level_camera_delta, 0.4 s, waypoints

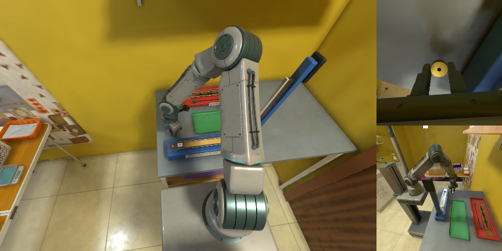R -81 719 475, 0 100 0, 60 0 -80, 27. Base. Head -8 54. Camera 760, 0 81 59, 100 0 0

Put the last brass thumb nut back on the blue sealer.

R498446472500500500484 B500500500
